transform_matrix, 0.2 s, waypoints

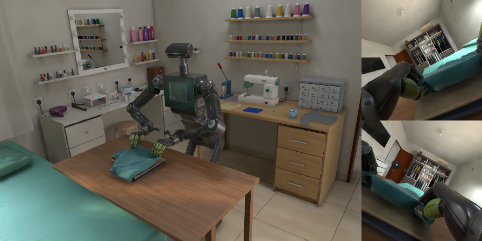R 454 -98 855, 68 26 -68, 70 3 71, 0, tips 21 37 124, 21 55 127, 1 50 127, -12 47 122, -28 49 110. L 462 85 854, 71 -18 -68, -70 -3 -72, 2, tips 17 -37 124, 20 -57 126, 1 -52 127, -13 -48 122, -28 -49 109. Base. Camera 1583 1249 1644, -72 -60 -34, -63 78 -5
right matrix: -0.206 0.700 0.684 0.454 0.966 0.035 0.256 -0.098 0.155 0.714 -0.683 0.855; gripper: 0.000; thumb: 0.021 0.037 0.124; index: 0.021 0.055 0.127; middle: 0.001 0.050 0.127; ring: -0.012 0.047 0.122; little: -0.028 0.049 0.110
left matrix: -0.108 -0.697 0.709 0.462 -0.983 -0.030 -0.179 0.085 0.146 -0.716 -0.682 0.854; gripper: 0.002; thumb: 0.017 -0.037 0.124; index: 0.020 -0.057 0.126; middle: 0.001 -0.052 0.127; ring: -0.013 -0.048 0.122; little: -0.028 -0.049 0.109
base: 0.000 0.000 0.000

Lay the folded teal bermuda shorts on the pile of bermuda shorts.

right matrix: -0.209 0.691 0.692 0.447 0.966 0.035 0.256 -0.099 0.153 0.722 -0.674 0.850; thumb: 0.019 0.066 0.111; index: 0.019 0.034 0.118; middle: 0.005 0.039 0.121; ring: -0.013 0.047 0.121; little: -0.028 0.050 0.109
left matrix: -0.100 -0.692 0.715 0.454 -0.983 -0.041 -0.178 0.085 0.152 -0.721 -0.676 0.848; gripper: 0.000; thumb: 0.019 -0.064 0.112; index: 0.020 -0.040 0.119; middle: 0.005 -0.039 0.121; ring: -0.012 -0.048 0.122
